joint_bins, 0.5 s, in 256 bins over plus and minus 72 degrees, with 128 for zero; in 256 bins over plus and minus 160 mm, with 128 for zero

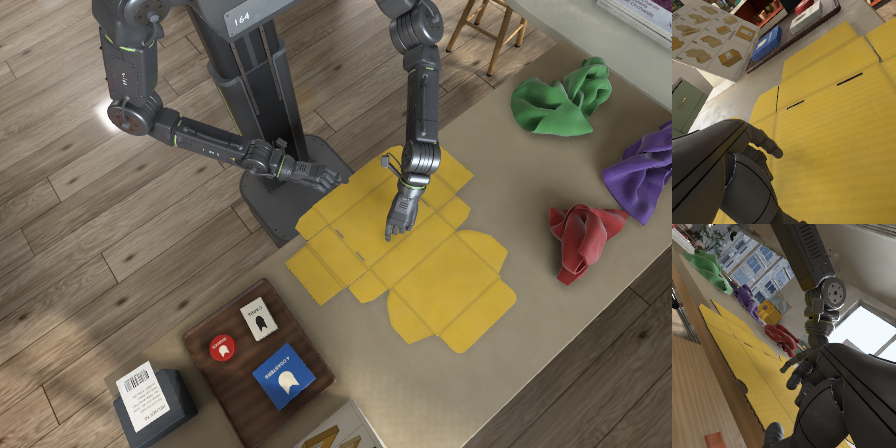R joints -19 26 -34 104 1 -3 5, 346 -49 27, 45 31 -84, 63 55 55, 23, tips 13 15 91, 13 64 92, 5 37 63, -8 34 56, -18 33 50. L joints 40 16 -64 64 60 -42 -27, 532 8 20, 0 0 -100, -50 87 0, 48, tips 12 2 104, 12 -81 104, 5 -37 62, -8 -34 55, -18 -33 50. Torso joints 831. Base. Camera 773 -297 944, -33 19 -92, 61 79 -6

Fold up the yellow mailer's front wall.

139 127 124 119 131 129 131 72 128 128 128 128 128 128 128 128 128 128 128 128 128 128 128 128 125 128 122 131 130 123 150 128 128 128 128 128 128 128 128 128 128 128 128 128 128 128 128 128 128 128
